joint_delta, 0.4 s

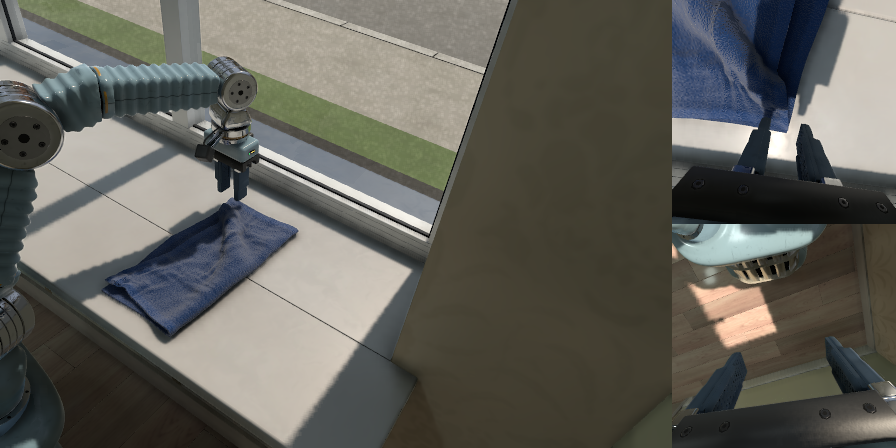R joints -52 26 -3 71 -12 99 50, 377 62 811, 0 0 -100, 0 100 0, 94. L joints 30 -2 -46 78 -6 84 21, 128 662 717, 0 0 -100, -99 -14 0, 32. Torso joints 186. Camera 728 159 1311, -43 63 -65, 76 64 13

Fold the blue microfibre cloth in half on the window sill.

L462487553399462620567558
